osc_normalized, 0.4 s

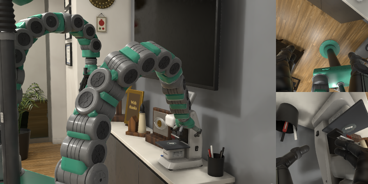R 767 -294 197, 69 9 -72, -6 100 7, 58, tips 0 -38 137, 12 37 138, -12 37 137. L 517 131 401, 0 0 -100, -19 -98 0, 126, tips 0 75 145, 12 -74 147, -12 -74 147. Camera -662 -851 595, 85 51 -12, 52 -86 1

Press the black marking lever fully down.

[0.000, -0.001, -0.039, 0.000, 0.000, 0.000, 0.08, 0.000, 0.000, 0.000, 0.000, 0.000, 0.000, 0.000, 0.000, 0.000, 0.000, 0.000, 0.000, 0.000, 0.000, 0.000, -1.00, 0.000, 0.000, 0.000, 0.000, 0.000, 0.000, 0.000, 0.000, 0.000]
